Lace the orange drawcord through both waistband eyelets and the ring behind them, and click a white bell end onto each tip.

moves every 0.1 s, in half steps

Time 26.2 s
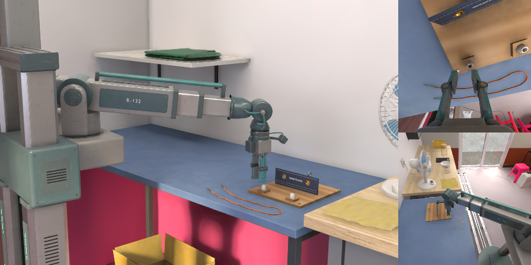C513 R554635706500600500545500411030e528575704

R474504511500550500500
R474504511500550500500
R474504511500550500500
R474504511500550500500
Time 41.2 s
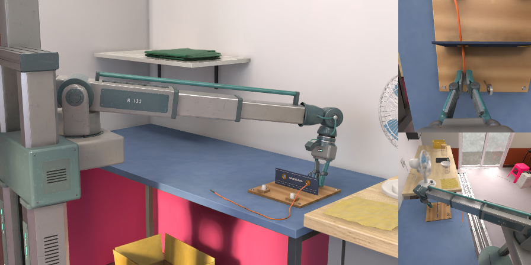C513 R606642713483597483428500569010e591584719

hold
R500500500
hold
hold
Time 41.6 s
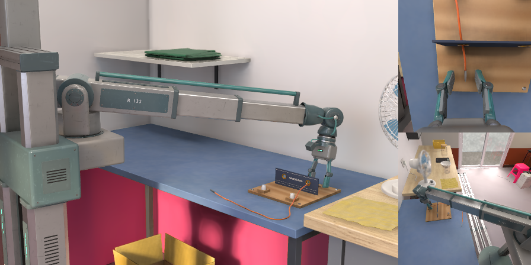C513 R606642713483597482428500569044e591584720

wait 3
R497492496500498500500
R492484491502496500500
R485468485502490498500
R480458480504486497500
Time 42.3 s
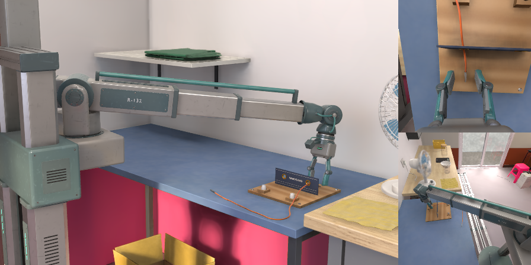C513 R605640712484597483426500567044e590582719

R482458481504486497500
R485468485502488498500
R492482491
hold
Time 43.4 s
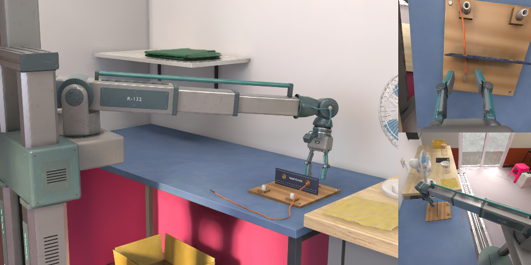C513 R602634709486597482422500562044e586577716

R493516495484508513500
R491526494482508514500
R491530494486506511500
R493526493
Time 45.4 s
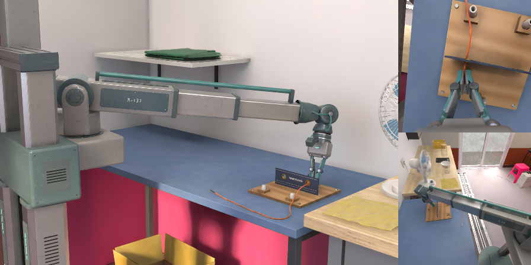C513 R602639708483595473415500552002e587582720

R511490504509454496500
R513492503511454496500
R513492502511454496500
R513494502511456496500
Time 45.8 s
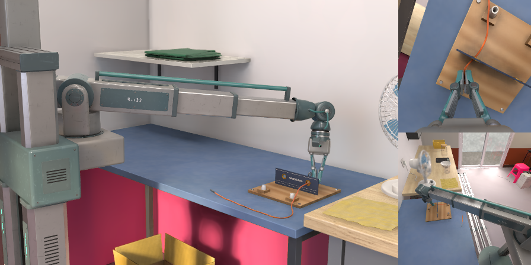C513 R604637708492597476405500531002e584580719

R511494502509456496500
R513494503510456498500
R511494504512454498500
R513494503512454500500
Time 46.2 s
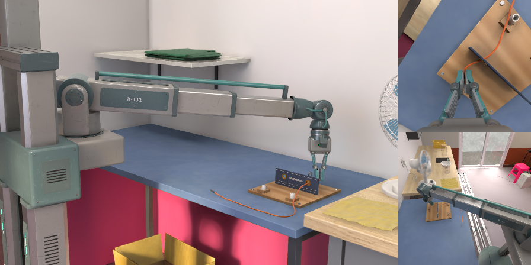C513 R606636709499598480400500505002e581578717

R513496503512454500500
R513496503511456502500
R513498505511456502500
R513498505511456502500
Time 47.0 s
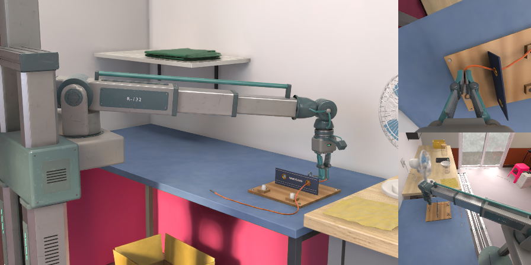C513 R610635710503600495413500451002e583577712

R514502507509456506500
R513502505507460507500
R511502506507468505500
R507500503505480503500
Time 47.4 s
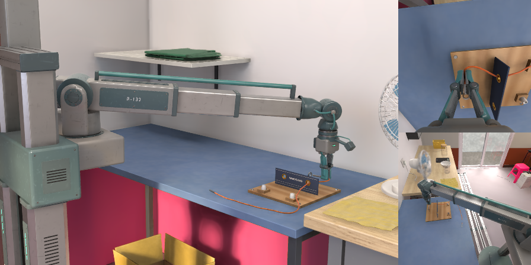C513 R612636712501600500425500434002e587577710

R502500502502490502500
hold
hold
hold
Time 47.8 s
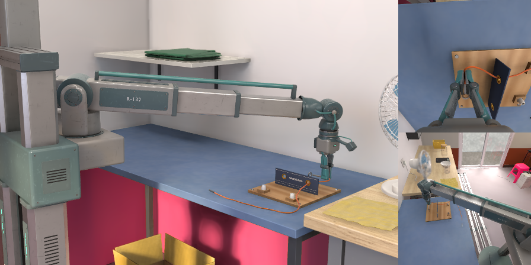C513 R612636712500600500427500432002e587577710

hold
hold
hold
R497502505
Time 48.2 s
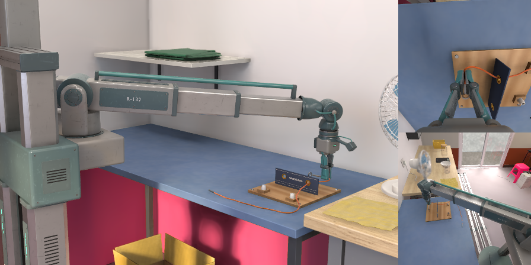C513 R612636712500600500427500432002e587577710

R491506508
R485506515
R481504518
R476502523
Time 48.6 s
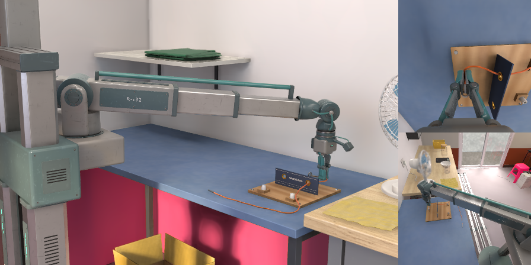C513 R610637714500600500427500432002e586578711

R475502528
R471504530
R473504528
R476506521
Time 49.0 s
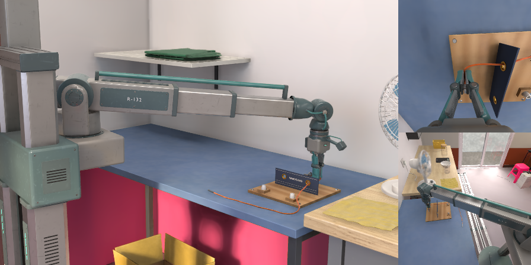C513 R605637719500600500427500432002e581578716

R480506514
R487504509
hold
hold
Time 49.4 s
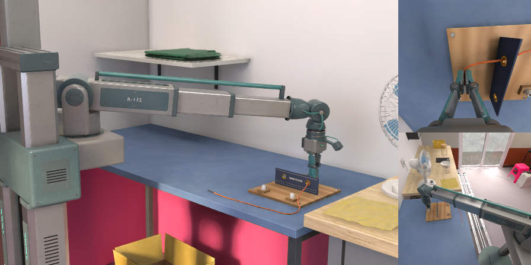C513 R604638720500600500427500432002e579578717

hold
hold
R500502500500498500537
hold
hold
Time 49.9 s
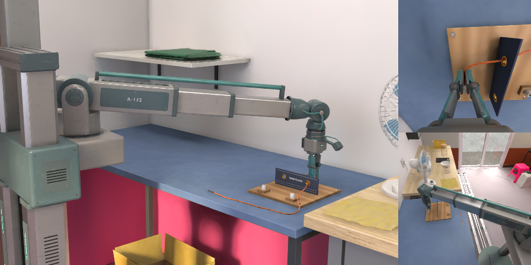C513 R603638720500600500427500431007e579579717

R500500500
hold
hold
hold
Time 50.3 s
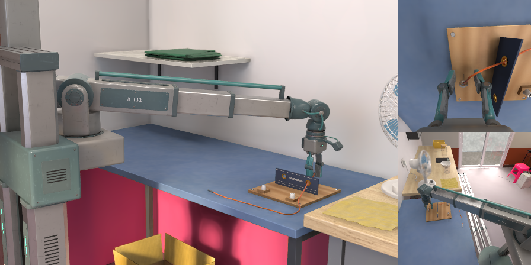C513 R603638720500600500428500431040e579579717

hold
R500496500
R500490502
R502478502
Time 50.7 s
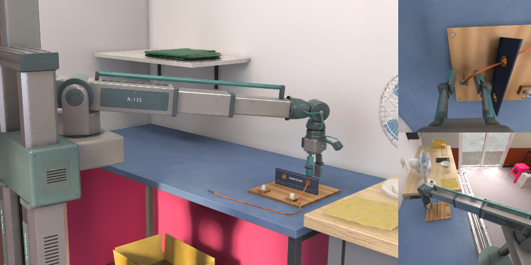C513 R603637720500600500428500431040e579578717

R504466501
R503460504
R496464509
R483476518500500500506
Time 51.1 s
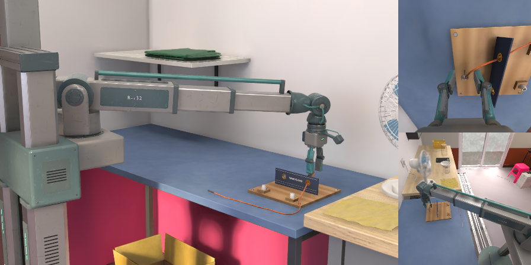C513 R604631721500600500427500431040e579573718

R473490528
R470498533
R473502530
R482502520
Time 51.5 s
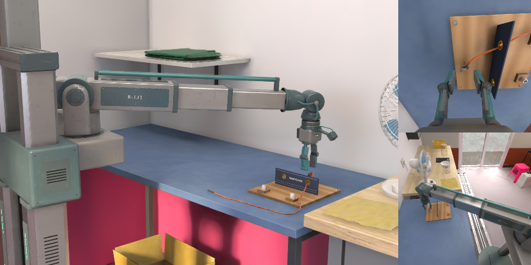C513 R599630726500600500428500431040e574572722

hold
hold
hold
hold
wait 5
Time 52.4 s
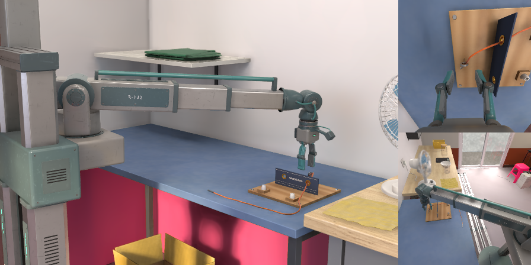C513 R598630727500600500428500431046e573572723

R498502502500510500476
R499506504498520500500
R499510506498532500500
R501512506500540500500
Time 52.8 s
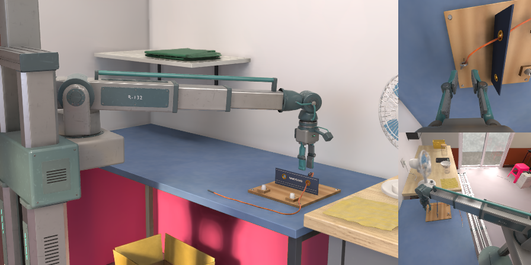C513 R598631728500600500420500440023e573573724

R501512506500544500500
R501516506500544500500
R501524504500538500500
R502534502500530500500
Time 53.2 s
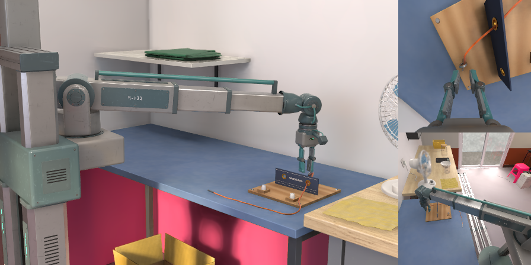C513 R598635728500600500408500461022e574575724

R502536500500520500500
R502532500
R502522500
hold
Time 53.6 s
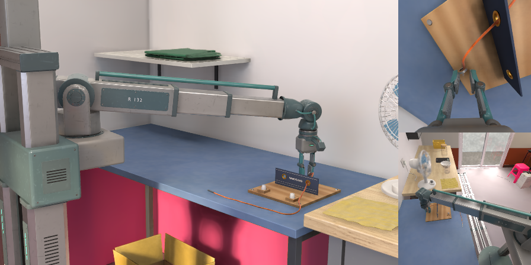C513 R599639728500600500406500467022e574580724

hold
R500500500500500500478
hold
hold
hold
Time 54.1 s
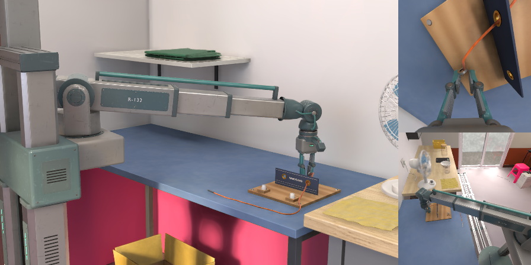C513 R599640728500600500406500467012e574580724

hold
hold
hold
hold
R495500503500490500500
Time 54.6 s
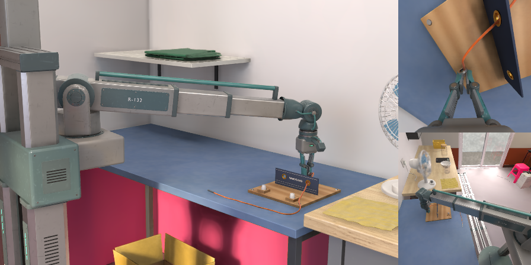C513 R599640728500600500406500467004e574580724

R491500508500480500500
R484500513500466500500
R481498516498458500500
R479498518498452498500
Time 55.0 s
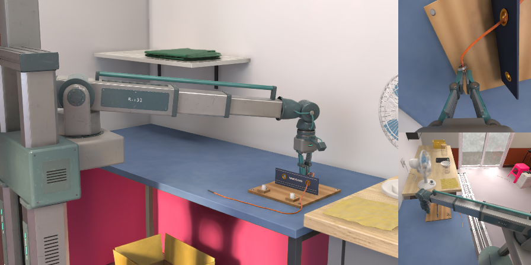C513 R597640730500600499412500453004e572580726

R477498519498450498500
R477498519498450498500
R477498519498450498500
R477498519500450498500
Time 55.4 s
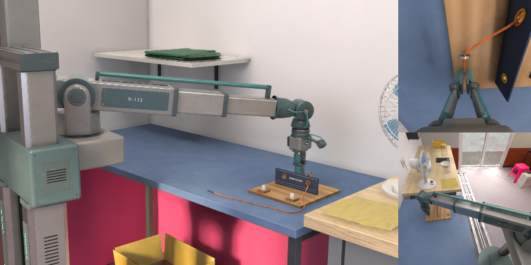C513 R593639733501600498429500430004e568580729

R479498518500450498500
R479498518500450498500
R480498520500452498500
R478498521500452498500
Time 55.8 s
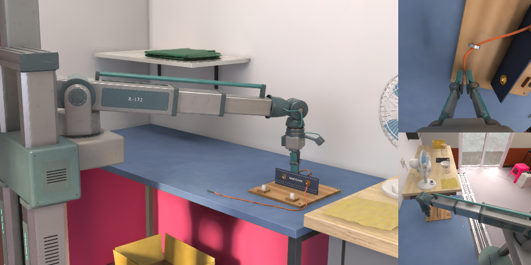C513 R589639736503600498452500412004e563580732

R477500519500452498500
R479502517499450496500
R484504513499454494500
R493510506498466492500
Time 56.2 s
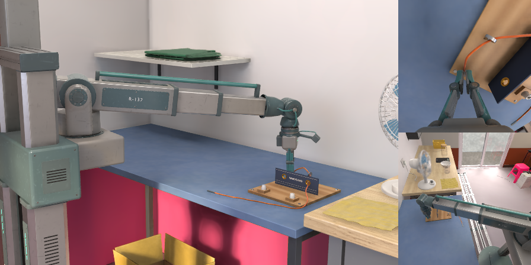C513 R586639739505600499478500402004e559580734

R504512497498480490538
R505512495
hold
hold
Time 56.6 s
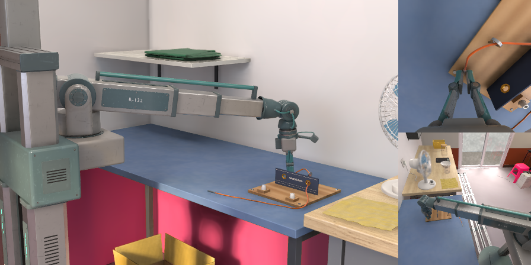C513 R586641739509600499487500401012e557581734

hold
hold
hold
hold
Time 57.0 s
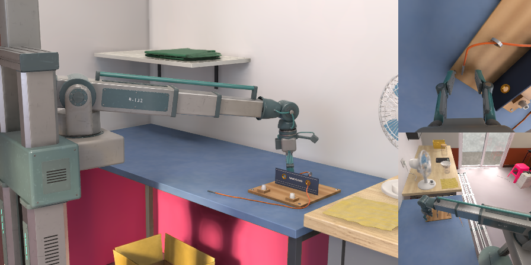C513 R586641739510600499487500401044e557581734

hold
hold
hold
R506494499500502508500
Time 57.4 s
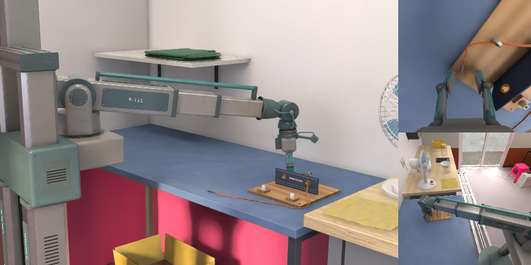C513 R586641739510600499487500401044e557581734

R510490498501502516500
R518482498504504528500
R522478498505504536500
R526472497506506542500
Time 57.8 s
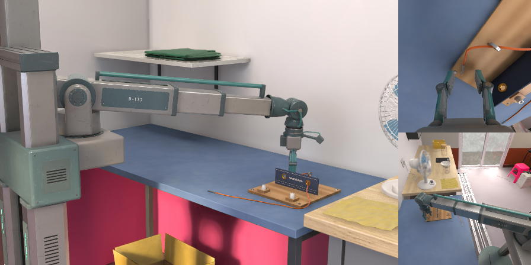C513 R588639739500600500485500401044e566579733

R526472497507506544500
R522476498508504539500
R516482497506504531500
R510488498
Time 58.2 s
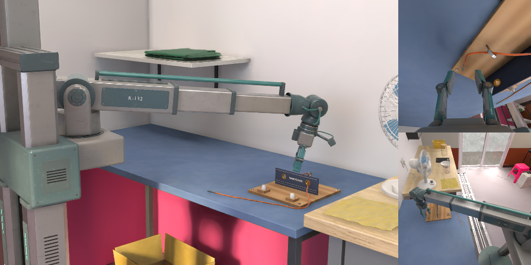C513 R592635738475597505482500402044e582578731

R504494499
hold
hold
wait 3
R505502497500506502476
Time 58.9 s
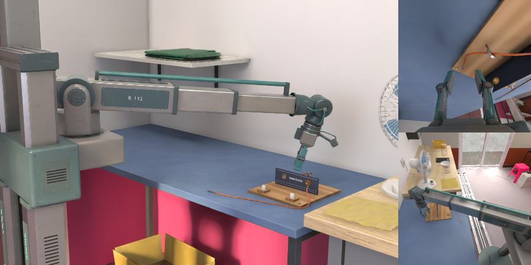C513 R593634738471596506482500402044e585577730

R513506493501516504500
R522510489502528508500
R528512488502538510500
R532514485504542511500
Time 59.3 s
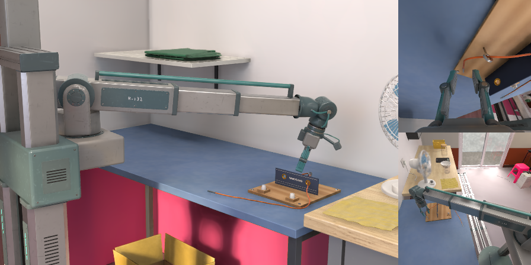C513 R596635737469595510469500405027e589579727

R532514485504544509500
R526520489504538509500
R519526492504532507500
R508528498503520504500
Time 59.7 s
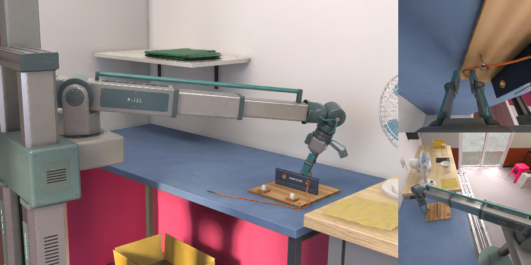C513 R600638735467593518450500413020e594583720

R498526502
hold
R496510503
hold
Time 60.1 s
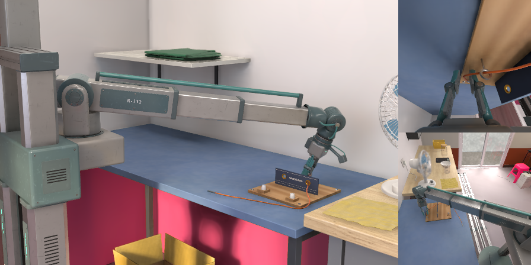C513 R600641735468592521444500417020e594586720

R500502500500500500480
hold
hold
hold
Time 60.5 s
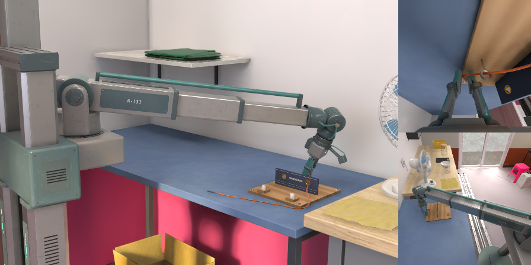C513 R600642735468592522444500417007e594586720

hold
hold
hold
hold
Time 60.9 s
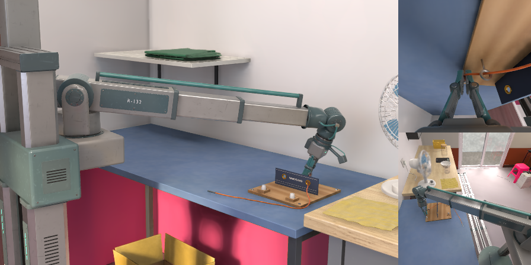C513 R600642735468592521444500417003e594586720

R493498504500492500500
R485496507500484500500
R474490513500472500500
R465488517500464500500
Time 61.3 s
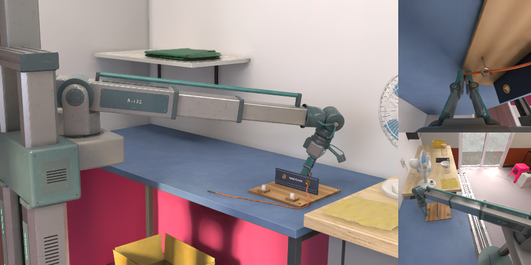C513 R598641736466592519451500413003e593586722

R459484520500458500500
R455484521500454502500
R454484524500452502500
R454484524500452502500
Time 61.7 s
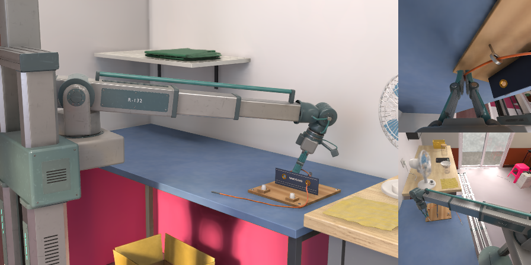C513 R591639739462592510474500403003e588583729

R453484522500452500500
R455484521500454500500
R460484516500454500500
R470486512500454500500
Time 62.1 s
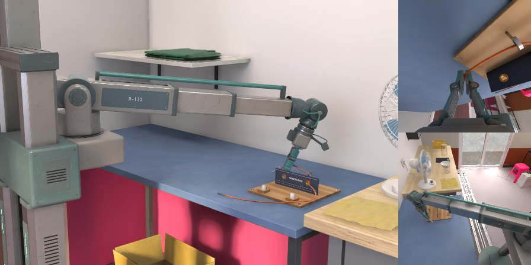C513 R584636743461592500501500400003e582581737

R482490502500454500500
R496492491500454500500
R510494478498454500500
R522494469498452500500
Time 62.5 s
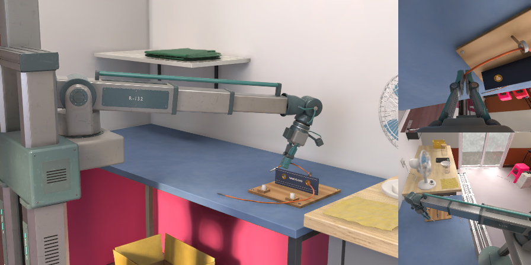C513 R582634742463592489528500404003e579580742

R529496463500452500500
R531496461500452500500
R531498461500454500500
R531498463500456500500
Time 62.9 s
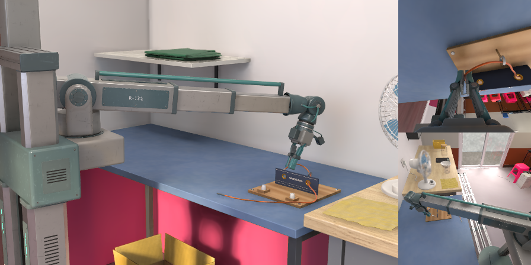C513 R587634736467592480553500415003e581579741

R526498468500462500500
R520498476500470500500
R511498485
hold
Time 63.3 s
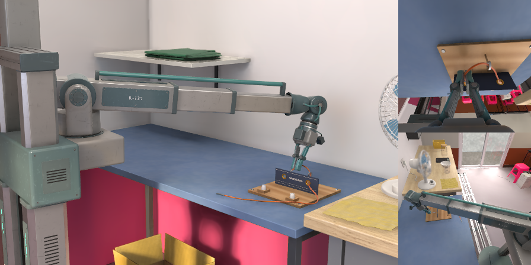C513 R590633732471592474567500426003e583579740

hold
hold
hold
hold
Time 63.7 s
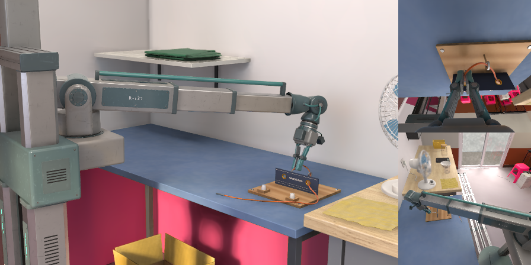C513 R591633731471592473568500427003e583579740

hold
R500500500500498500500
hold
hold
